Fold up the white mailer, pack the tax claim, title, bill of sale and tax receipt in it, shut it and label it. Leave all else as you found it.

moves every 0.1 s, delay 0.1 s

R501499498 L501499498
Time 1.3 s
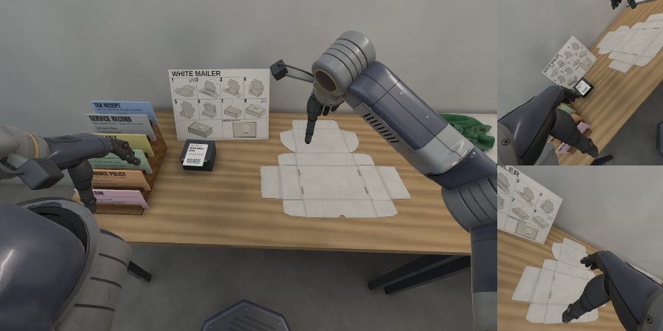C552 R539593359500600500533500595096t515488623i521606624m504606625r487607622l472604602e589572291 L433588310500600500467500405096t515512623i521394624m504394625r487393622l472396602e386595253 E519551

E490501
E466502
E440503
E427503
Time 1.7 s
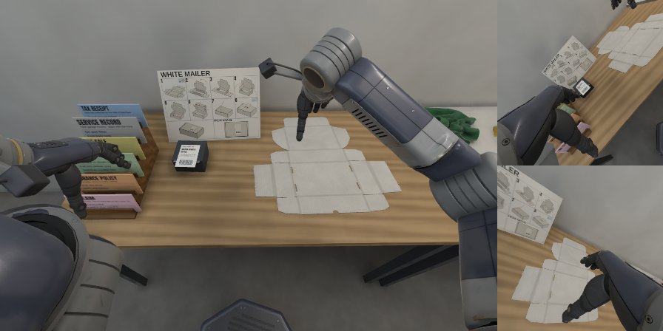C552 R529592362500600500525500597096t515488623i521606624m504606625r487607622l472604602e584572297 L427588305500600500475500403096t515512623i521394624m504394625r487393622l472396602e385595244 E515551

E437503
hold
hold
hold
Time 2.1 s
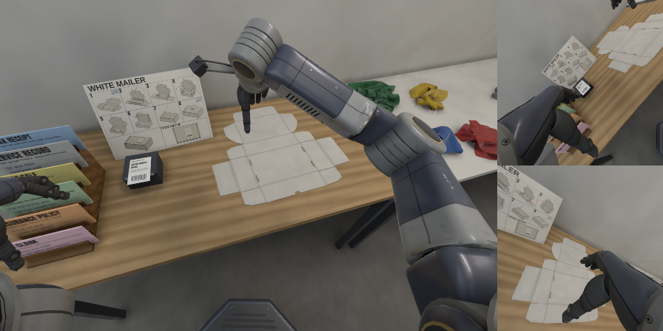C553 R496592366500600500501500600096t515488623i521606624m504606625r487607622l472604602e565571317 L411588285500600500499500400096t515512623i521394624m504394625r487393622l472396602e385595216 E501552

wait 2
R501500499
hold
B501498501
R501499499 B503491505
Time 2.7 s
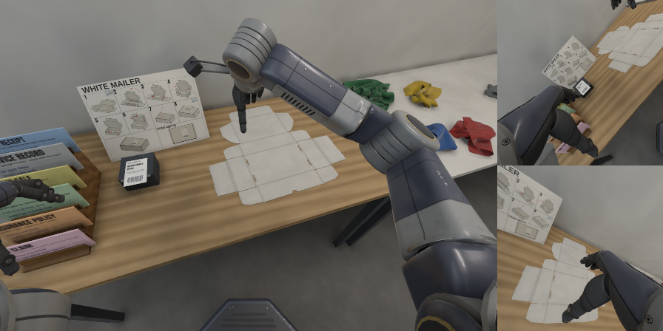C553 R495592366500600500500500600096t515488623i521606624m504606625r487607622l472604602e564571317 L411588284500600500500500400096t515512623i521394624m504394625r487393622l472396602e385595215 E500552

B506481511
L504499500 B509471517
B513462522
B516453526
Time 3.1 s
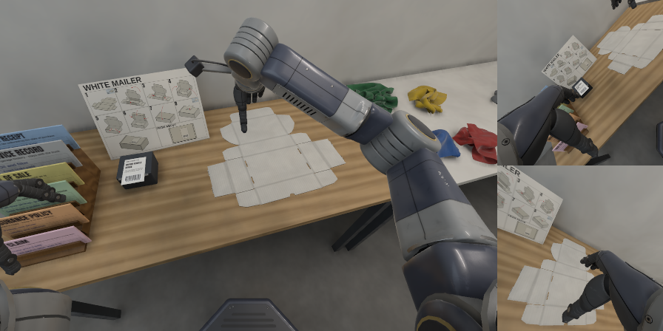C553 R496592366500600500500500600096t515488623i521606624m504606625r487607622l472604602e565572316 L411588285501600500500500400096t515512623i521394624m504394625r487393622l472396602e384595216 E500552

B518447530
B520442534
B522439536
B522438536
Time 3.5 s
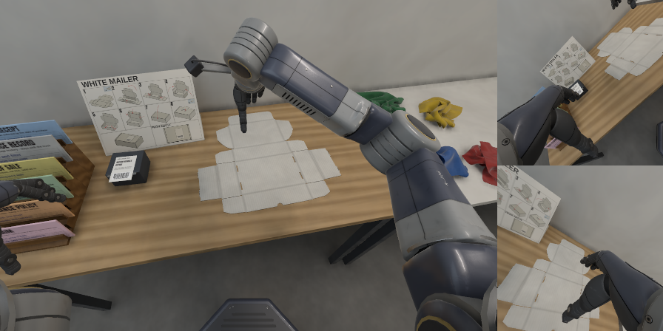C553 R495592366500600500500500600096t515488623i521606624m504606625r487607622l472604602e563572315 L411588285500600500500500400096t515512623i521394624m504394625r487393622l472396602e382595216 E500552

B521439535
B520441534
B519445532
B517451529
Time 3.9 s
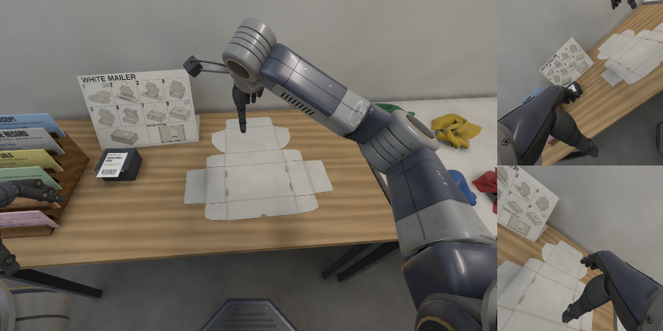C553 R494592366500600500500500600096t515488623i521606624m504606625r487607622l472604602e561571316 L410588285500600500500500400096t515512623i521394624m504394625r487393622l472396602e381595215 E500552

B515458525
B512466520
B508475514
B504485508
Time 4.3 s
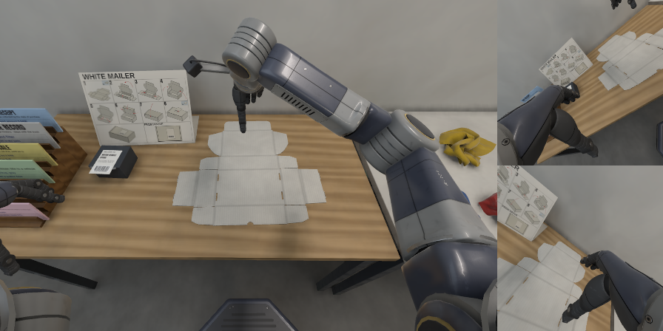C553 R494592366500600500500500600096t515488623i521606624m504606625r487607622l472604602e562571316 L410587284500600500500500400096t515512623i521394624m504394625r487393622l472396602e383595214 E500552

hold
hold
hold
hold
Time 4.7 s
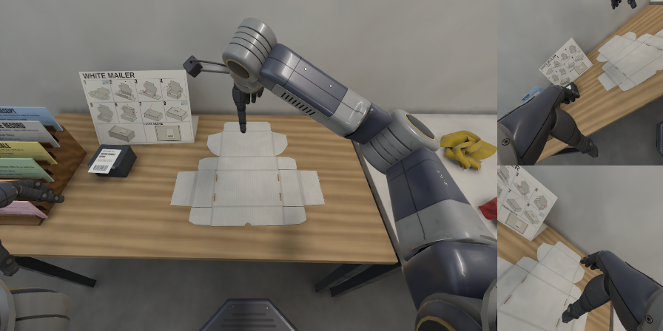C553 R494592366500600500500500600096t515488623i521606624m504606625r487607622l472604602e564571318 L410588284500600500500500400096t515512623i521394624m504394625r487393622l472396602e385595215 E500552

hold
hold
hold
hold
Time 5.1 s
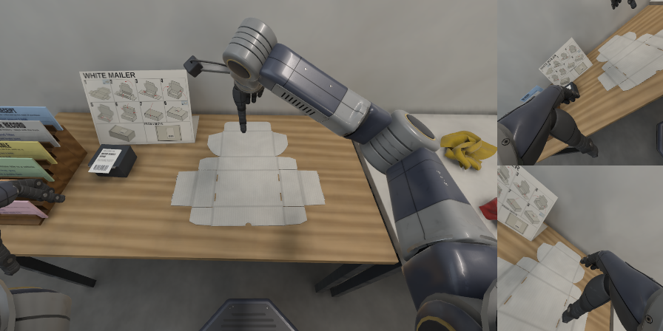C553 R495592366500600500500500600096t515488623i521606624m504606625r487607622l472604602e564571317 L410588284500600500500500400096t515512623i521394624m504394625r487393622l472396602e385595215 E500552

hold
hold
R501500499 L501500499
R502505499e500506500 L502505499e499505501
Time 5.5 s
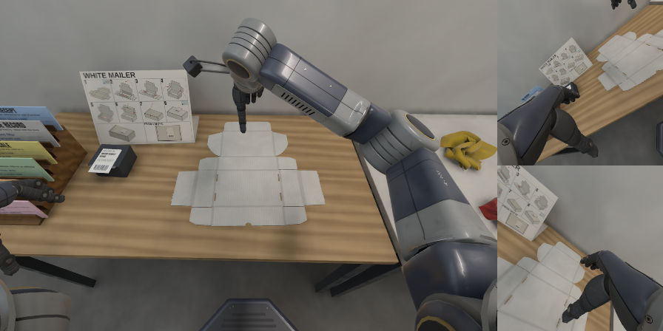C553 R494592366500600500500500600096t515488623i521606624m504606625r487607622l472604602e564571317 L410588284500600500500500400096t515512623i521394624m504394625r487393622l472396602e386595215 E500552

R502513499e500513500 L502512499e499512501
R501519499e500520500 L501519499e500519500
R501524499e500524500 L501524499e503525500
R501524499e500523500 L501524499e503525500
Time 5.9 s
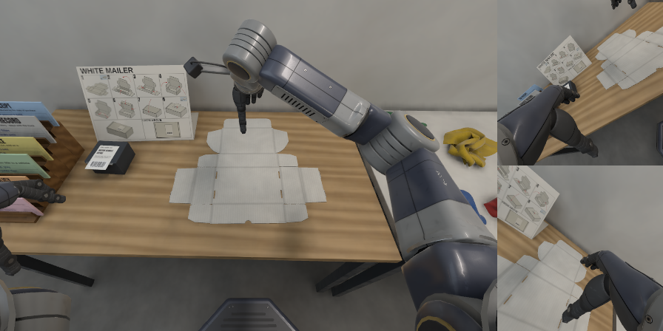C553 R494593366500600500500500600096t515488623i521606624m504606625r487607622l472604602e564571317 L410588285500600500500500400096t515512623i521394624m504394625r487393622l472396602e386594215 E500552

R501522499e500521500 L501521499e501522500
R501519498e500520500 L501519498e499519500
R501520498e500521500 L501520498e499520501
R501520499e500521500 L501520499e499521501
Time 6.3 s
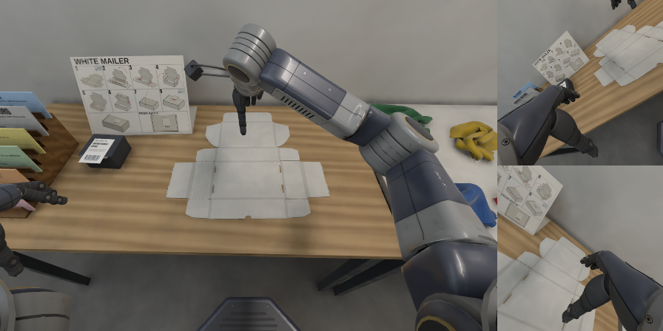C553 R494594366500600500500500600096t515488623i521606624m504606625r487607622l472604602e564571317 L410589284500600500500500400096t515512623i521394624m504394625r487393622l472396602e387596214 E500552

R501519499e500520500 L501519499e499519501
R501516499e499518500 L501516499e497516501
R501510499e499513501 L501510499e495509502
hold
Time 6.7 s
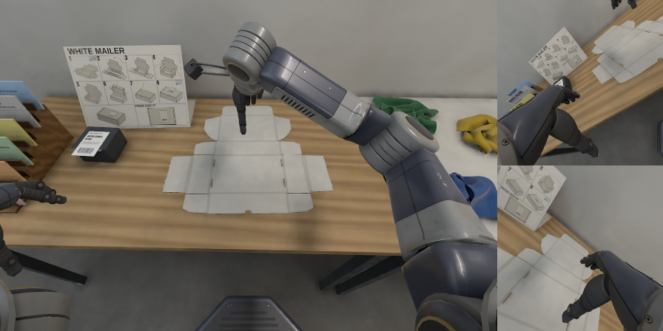C553 R494593366500600500500500600096t515488623i521606624m504606625r487607622l472604602e564572317 L410588284500600500500500400096t515512623i521394624m504394625r487393622l472396602e385595215 E500552

hold
hold
hold
hold
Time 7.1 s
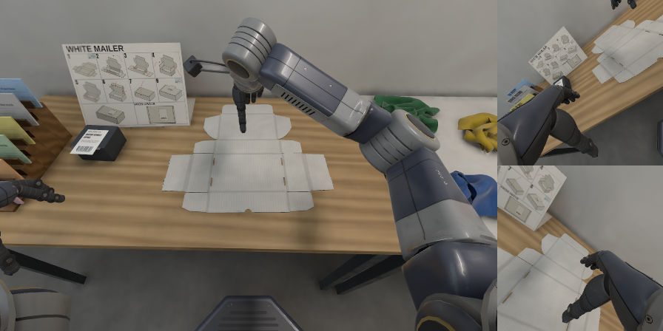C553 R494592366500600500500500600096t515488623i521606624m504606625r487607622l472604602e564571317 L410588285500600500500500400096t515512623i521394624m504394625r487393622l472396602e385595215 E500552

hold
L500501499
L499505498499499499500
L498509497499498498500e507507494
L498513497498498497500e510509491
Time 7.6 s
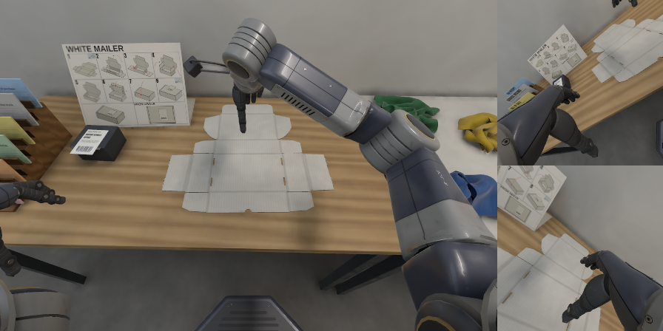C553 R494592366500600500500500600096t515488623i521606624m504606625r487607622l472604602e564571317 L410589284502600499501499400096t515512623i521394624m504394625r487393622l472396602e386596214 E500552

L497517497498497496500e514512490
L497521497498496495500e518515488
L498524496497496495500e521517487
L499527496497497494500e524519488
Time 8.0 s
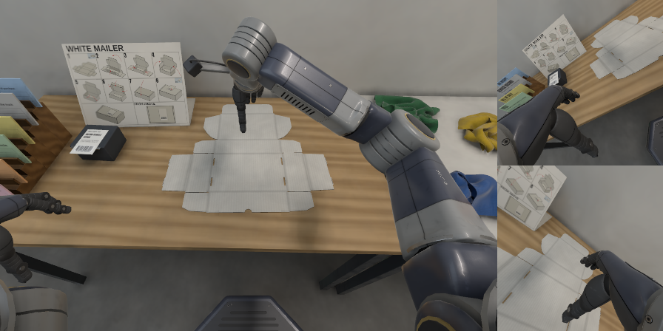C553 R494592366500600500500500600096t515488623i521606624m504606625r487607622l472604602e564571317 L408599283510599495507494400096t515512623i521394624m504394625r487393622l472396602e395603208 E500552

L502530496498497493500e529521488
L505532497499497493500e532522490
L508532499499498494500e534522493
L511532501500499494500e535522496
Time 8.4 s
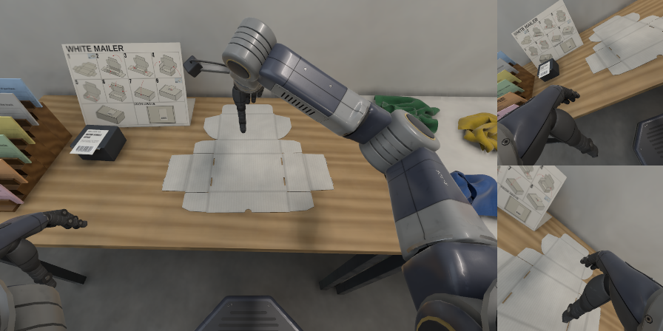C553 R494592366500600500500500600096t515488623i521606624m504606625r487607622l472604602e564571317 L410612282520598493510491401096t515512623i521394624m504394625r487393622l472396602e405611204 E500552

L514530504502500494500e536522499
L517527508503501495500e537521503
L519524511504501496500e536520508
L520520515506502497500e535519512
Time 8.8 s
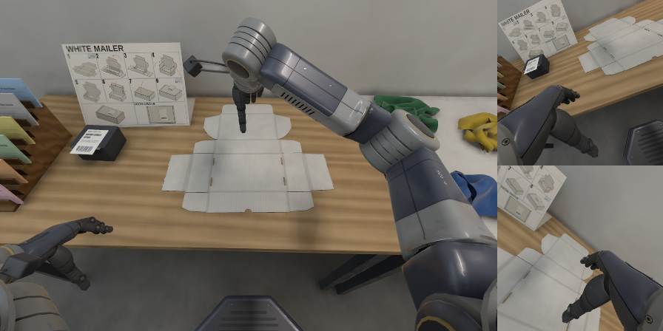C553 R494592366500600500500500600096t515488623i521606624m504606625r487607622l472604602e564571317 L418626286529596496508494401096t515512623i521394624m504394625r487393622l472396602e425622205 E500552

L520515519507503498500e533518515
R501499499 L519510522508503500500e530515519
L517506524509503501500e526514521
L515501525509504502500e523512522
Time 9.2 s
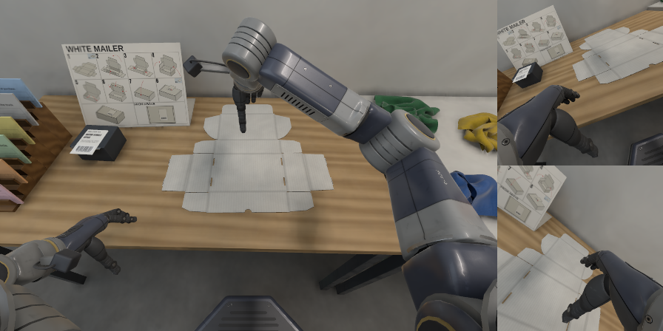C553 R494592366500600500500500600096t515488623i521606624m504606625r487607622l472604602e564571317 L425631295530595505504503400096t515512623i521394624m504394625r487393622l472396602e436628210 E500552

L513497525509504504500e519510523
L510494524509503505500e516509522
L508493522509502505500e513507522
L506491521508502505500e509506520
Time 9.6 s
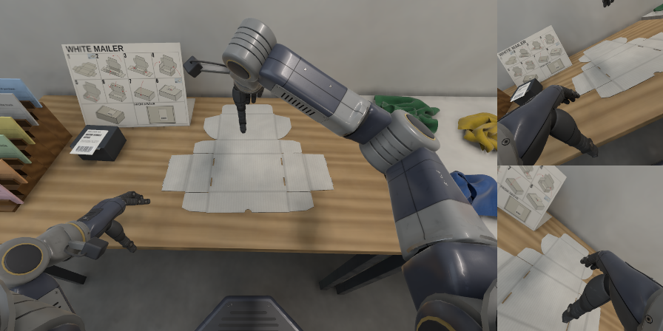C553 R494592366500600500500500600096t515488623i521606624m504606625r487607622l472604602e564571317 L429630306525595516498517401096t515512623i521394624m504394625r487393622l472396602e444633220 E500552

L504491518507502505500e506504518
L502492514506502504500e504503514
L501493510505501503500e503502511
L501494506503501502500
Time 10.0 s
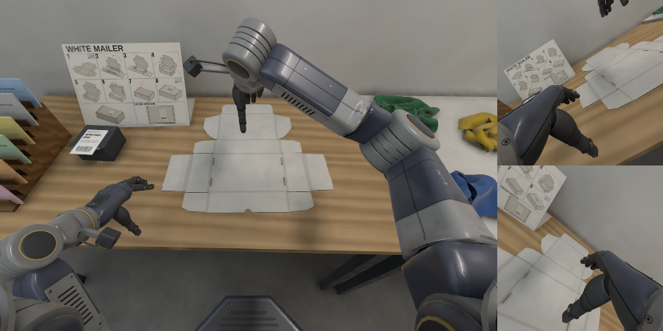C553 R494592366500600500500500600096t515488623i521606624m504606625r487607622l472604602e564571317 L430626315519595525494526404096t515512623i521394624m504394625r487393622l472396602e448635228 E500552

L501497503502500501500
hold
L500500499500500500500
L500499499
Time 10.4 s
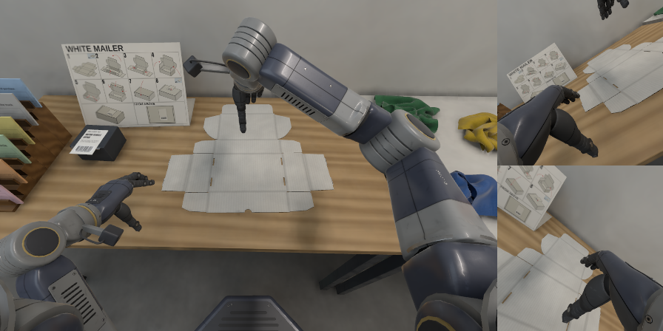C553 R494592366500600500500500600096t515488623i521606624m504606625r487607622l472604602e564571317 L431625316518595527493528404096t515512623i521394624m504394625r487393622l472396602e448635229 E500552

hold
hold
L502499500
L504499503500500499500
L507498507501501497500
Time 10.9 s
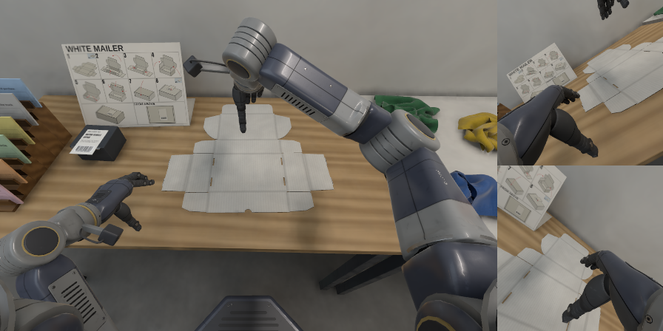C553 R494592366500600500500500600096t515488623i521606624m504606625r487607622l472604602e564571317 L431625317518595527493528404096t515512623i521394624m504394625r487393622l472396602e448635231 E500552

L510497510501501495500
L513496513501501494500
L515495517501502494500
L518493520502502494500
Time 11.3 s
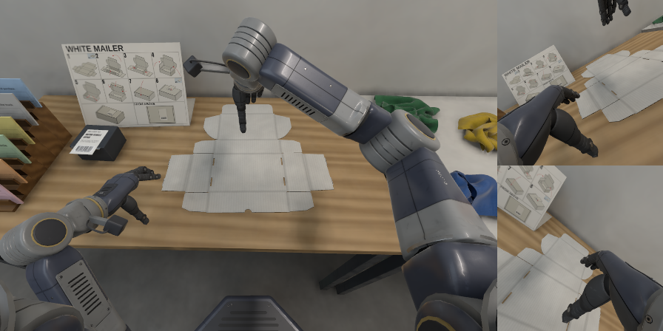C553 R494592366500600500500500600096t515488623i521606624m504606625r487607622l472604602e564571317 L436624322526593527494530405096t515512623i521394624m504394625r487393622l472396602e448636236 E500552

L520491523502502493500
L521489524501503493500e498500525
L522487526501503494500e494500526
L523486528501503495500e491499529
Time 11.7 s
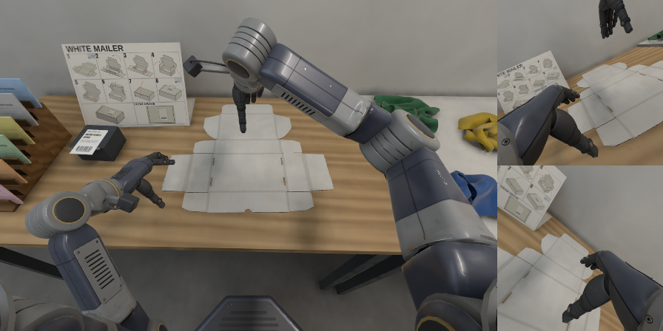C553 R494592366500600500500500600096t515488623i521606624m504606625r487607622l472604602e564571317 L444620332536589528493532405096t515512623i521394624m504394625r487393622l472396602e447636246 E500552

L525485527500504497500e490498530
L524484526500504499500e488495530
L522485525500503500500e485494530
L520487523499503502500e483493529
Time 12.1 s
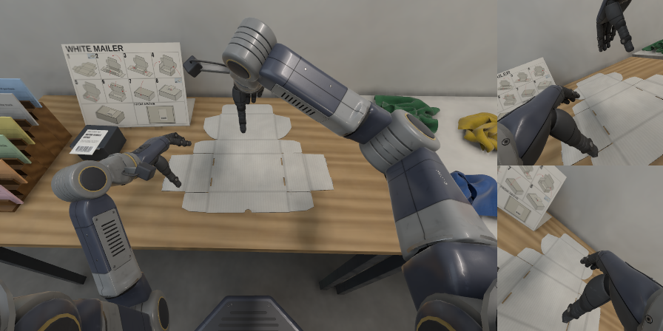C553 R494592366500600500500500600096t515488623i521606624m504606625r487607622l472604602e564571317 L454614343540588525490532406096t515512623i521394624m504394625r487393622l472396602e444635257 E500552

L518489522499502504500e480490528
L515492521498501506500e478488526
L511496519498500507500e477487525
L507499517498499509500e475486522
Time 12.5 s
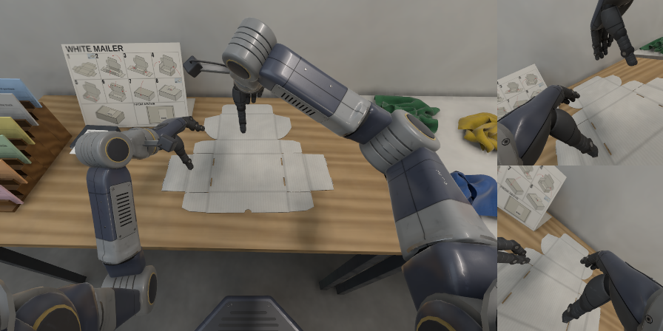C553 R494592366500600500500500600096t515488623i521606624m504606625r487607622l472604602e564571317 L461610354536591522485529405096t515512623i521394624m504394625r487393622l472396602e435631269 E500552

L503503515497498510500e474485520
L498505514497497511500e475483517
L495508512497497511500e476483514
L492509510497496511500e477484512
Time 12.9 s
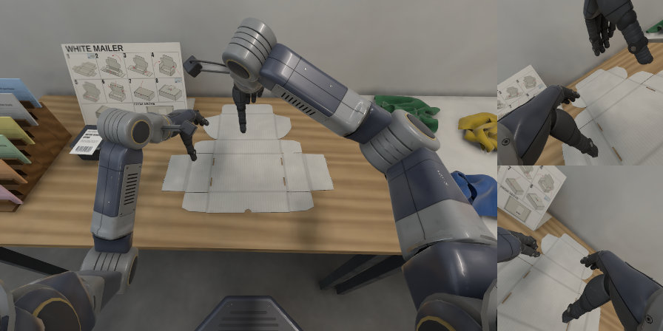C553 R494592365500600500500500600096t515488623i521606624m504606625r487607622l472604602e564571317 L462612361521596518484522404096t515512623i521394624m504394625r487393622l472396602e424624278 E500552

L489510509498495510500e478485510
L487510508498495510500e480485507
L486510506498496509500e483486506
L487508504498496508500e486489504
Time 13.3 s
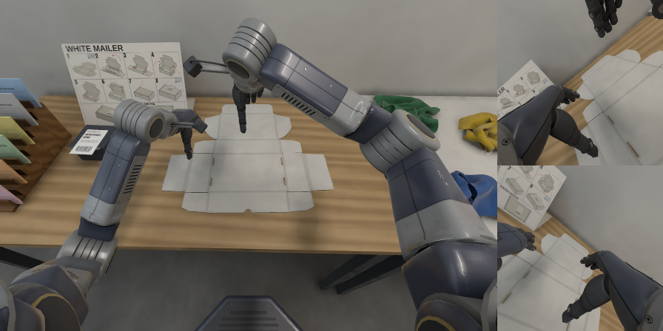C553 R494592365500600500500500600096t515488623i521606624m504606625r487607622l472604602e564571317 L456617366503599514488514402096t515512623i521394624m504394625r487393622l472396602e412616283 E500552

L489506503499497506500e489491503
L492504502499498504500e492493502
L495503501500499503500e495496502
Le498498501
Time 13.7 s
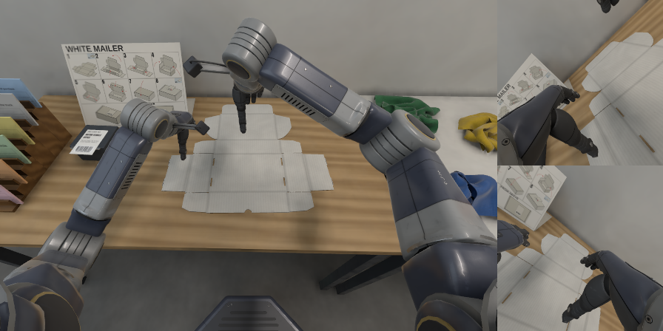C553 R494592365500600500500500600096t515488623i521606624m504606625r487607622l472604602e564571317 L451620367495599512491512401096t515512623i521394624m504394625r487393622l472396602e409613283 E500552

L500500499500500500500
hold
hold
L501499499
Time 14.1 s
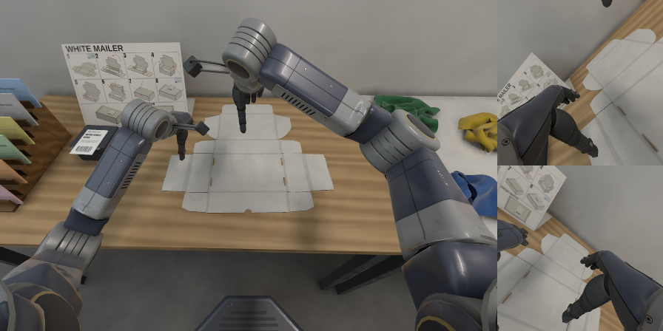C553 R494592365500600500500500600096t515488623i521606624m504606625r487607622l472604602e564571317 L450620368494599512491512401096t515512623i521394624m504394625r487393622l472396602e409613283 E500552

hold
hold
L502498498
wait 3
Lm500503500
Li498500500m500520498r500513502l500503502
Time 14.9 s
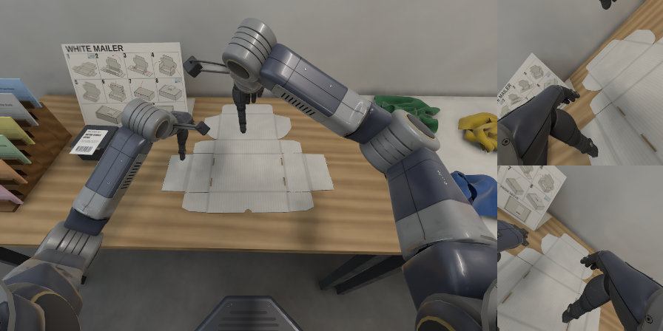C553 R494592365500600500500500600096t515488623i521606624m504606625r487607622l472604602e564571317 L451620367494599512491512401096t515512623i521394624m504394625r487393622l472396602e409613283 E500552

Li496500500m500547483r501546492l502524507
Li495500500m502555459r502561468l506556494
Lm502537455r502548450l507560465
Li498500500m502514469r502520459l504536454
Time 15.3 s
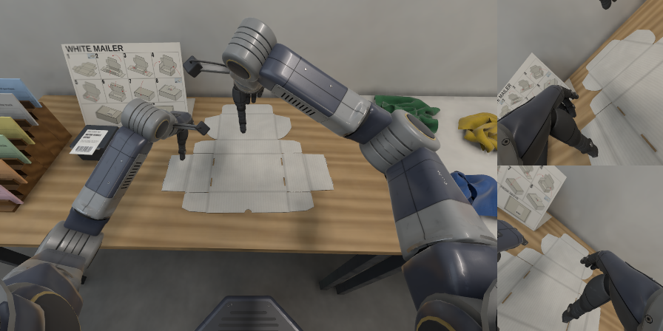C553 R494592365500600500500500600096t515488623i521606624m504606625r487607622l472604602e564571317 L451620367494599512491512401074t515512623i517395624m505450596r488451601l476441604e409613283 E500552

Ll501507468
Lm500501496l500499486
Lr500499495l501499495
Rm500497500
